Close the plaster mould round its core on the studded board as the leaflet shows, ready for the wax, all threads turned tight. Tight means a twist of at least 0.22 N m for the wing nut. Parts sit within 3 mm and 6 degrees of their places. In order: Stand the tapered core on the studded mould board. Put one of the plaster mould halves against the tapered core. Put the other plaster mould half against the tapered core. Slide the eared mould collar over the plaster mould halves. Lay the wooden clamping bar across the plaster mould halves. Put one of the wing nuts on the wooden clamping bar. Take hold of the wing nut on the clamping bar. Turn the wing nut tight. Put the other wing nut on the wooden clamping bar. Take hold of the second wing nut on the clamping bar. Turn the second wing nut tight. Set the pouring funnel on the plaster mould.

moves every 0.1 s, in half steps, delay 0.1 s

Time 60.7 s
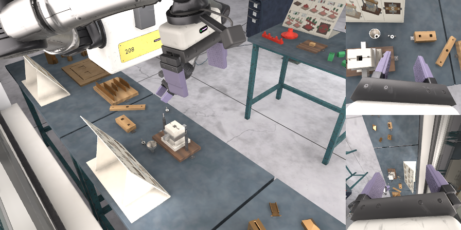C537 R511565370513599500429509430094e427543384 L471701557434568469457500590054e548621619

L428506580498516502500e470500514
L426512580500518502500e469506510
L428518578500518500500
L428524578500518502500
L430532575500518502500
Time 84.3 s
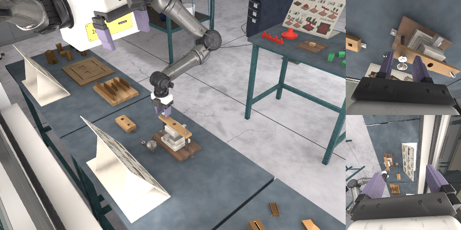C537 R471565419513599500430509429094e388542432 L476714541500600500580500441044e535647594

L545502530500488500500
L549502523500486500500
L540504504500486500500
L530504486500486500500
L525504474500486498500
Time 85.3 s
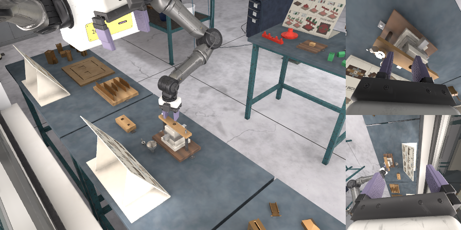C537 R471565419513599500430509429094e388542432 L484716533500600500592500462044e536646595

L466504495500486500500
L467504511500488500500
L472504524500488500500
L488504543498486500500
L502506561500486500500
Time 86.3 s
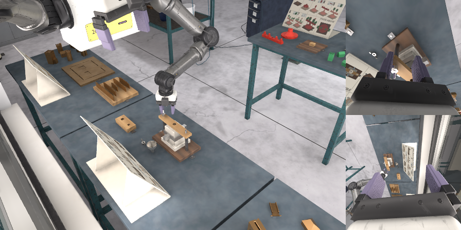C537 R471565419513599500430509429094e388543432 L482717548500600499599500487044e533647607

L535500489502486500500
L525500464500488498500
L512500447500486498500
L500500437500486500500e492514453
L494498438498486500500
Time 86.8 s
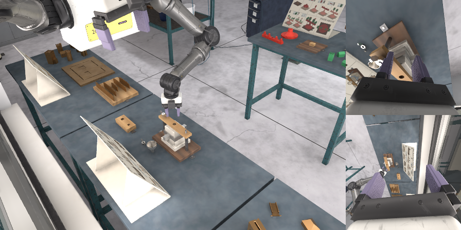C537 R471565419513599500430509429094e388543432 L487718541500600500600500500044e534647605

L483498458498486500500
L472500483500486500500
L465500497500486500500
L463500509500486500500
L470500533500486500500
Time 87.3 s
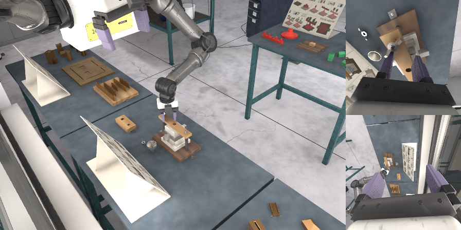C537 R471565419513599500430509429094e388542432 L482717534500600500599500513044e530652598

L479500555500486500500
L487502568500488500500
L491502569500488502500
L506500552500486500500
L520500531500486500500
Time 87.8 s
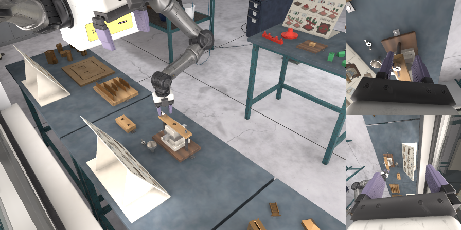C537 R471565419513599500430509429094e388542432 L477717549500600500597500525044e527652609

L531500514500486500500e516480519
L535500503500486500500e518482509
L536500478500486500500
L532500457500486500500
L525498442500486498500
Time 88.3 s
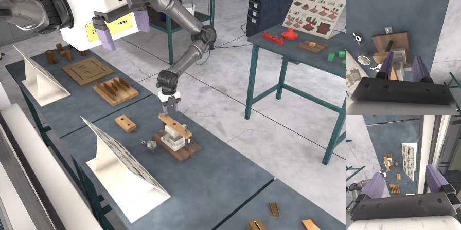C537 R471566420513599500430509429094e388542432 L485717549499600500593501538044e531648613

L521498441500486498500
L500500457500486500500
L482500471500486500500
L470500484500486500500
L464500493498486500500
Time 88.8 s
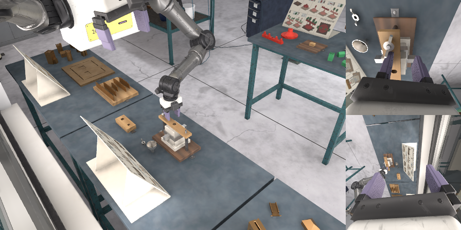C537 R471565419513599500430509429094e388542432 L486717537500600500587500550044e528652605

L459500518498488500500
L456500544500488500500
L459500557500486500500e485504538
L463502560500486502500
L488500549500486500500
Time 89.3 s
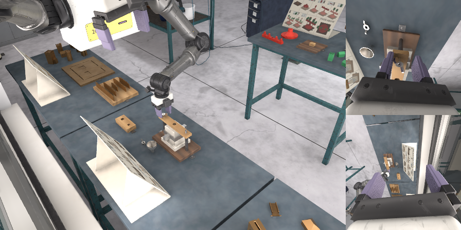C537 R471565419513599500430509429094e388542432 L475717545500600499580500561044e523655609

L508500537500486500500
L522500526500488500500
L530500516500488500500
L542500496502486500500
L548500474502486500500
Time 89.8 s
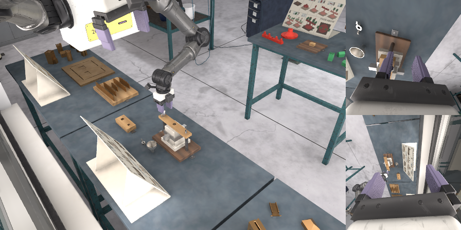C537 R471565419513599500430509429094e388542432 L478717553500600499571500570044e523652619

L547500458500486500500
L544500454498486500500
L518500460500486500500e502506471
L495500466500486500500
L478500472498486500500
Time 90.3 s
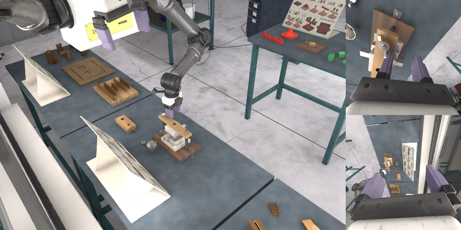C537 R471565419513599500430509429094e388542432 L487717543500600500561500579044e526652614

L470500482500486500500
L456500503500486500500
L449500519500486500460
L458500515500492500460
L474500495500498500460
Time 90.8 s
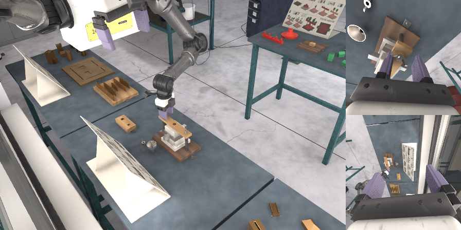C537 R471565419513599500430509429094e388542432 L478717542500600500551500586044e520657612

L490500490
L499500496500500500463
hold
hold
hold
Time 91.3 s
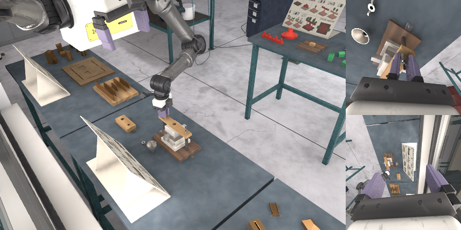C537 R471565419513599500430509429094e388542432 L476717541500600500550500586017e517659611

hold
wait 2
L496500501500516500500
L496498501500532500500
L496498501500536500500
L496498501500536500500e521490483
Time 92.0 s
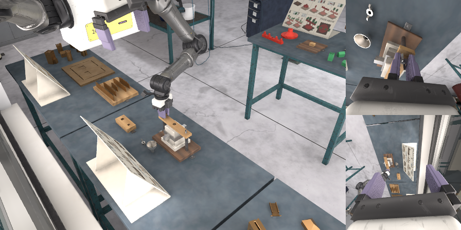C537 R471565419513599500430509429094e388542432 L476717541500600500562500578016e519658610

L495498503500538500500
L495498503500538500500
L495498503500538500500
L495498503500538500500
L495498503502538500500
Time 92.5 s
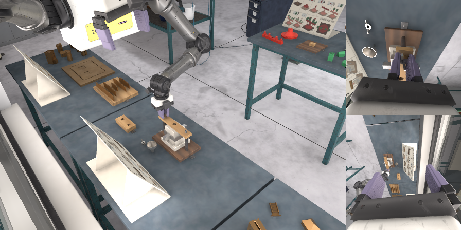C537 R471565419513599500430509429094e388542432 L476717541500600499585500553016e524656606

L495498505502538500500
L495498505502538500500
L495498505502536500500
L495498505502528500500
L495498505502520500500
